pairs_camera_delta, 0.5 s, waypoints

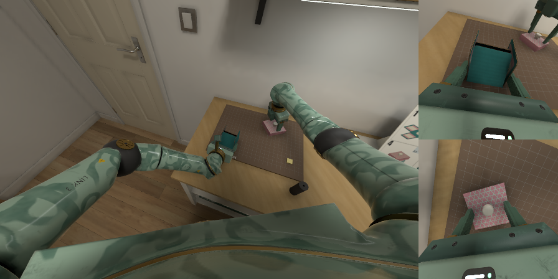R 353 -85 746, 25 52 82, 18 80 -57, 67. L 88 14 691, 41 -43 81, 89 37 -25, 81. Base. Camera 1415, 0 -56 -83

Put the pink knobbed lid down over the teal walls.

R: position x=+0 y=-1 z=+0 rotation rx=+0.3 ry=+0.0 rz=+0.0 grip=-46 | L: position x=+0 y=+0 z=+0 grip=-4 | base forward=+0 left=+0 turn_left=+0.0
